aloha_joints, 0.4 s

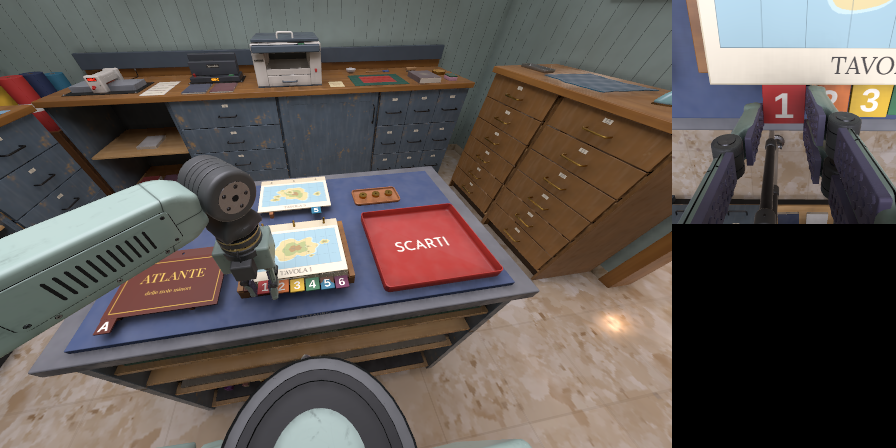R joints -97 110 68 139 60 89 -46, 490 97 935, 0 0 -100, 0 -100 0, 29. Torso joints 617. Base. Camera 237 -13 1349, 70 -11 -71, -16 -99 0
[-1.691, 1.923, 1.179, 2.429, 1.046, 1.545, -0.802, 0.24, 0.617, 0.000, 0.000, 0.000]

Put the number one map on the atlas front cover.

[-1.697, 1.942, 1.114, 2.393, 0.987, 1.584, -0.789, 0.16, 0.618, 0.000, 0.000, 0.000]
